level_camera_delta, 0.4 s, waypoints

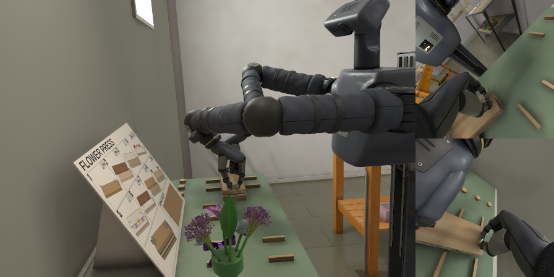R 47 362 1134, 0 100 0, -98 0 21, 3, tips 12 33 124, 17 57 125, 6 45 62, -10 43 56, -22 41 51. L 50 362 979, 0 100 0, -98 0 20, 3, tips 18 -34 124, 16 -59 125, 7 -45 63, -10 -43 56, -22 -42 51. Base. Camera 423, -2 21 98, 100 8 0

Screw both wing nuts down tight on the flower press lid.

R499501500500447500499t500499500i500501500m500500500r500500500l500500500 L500500499500447501498t500501500i500499500m500500500r500500500l500500500 B500500500
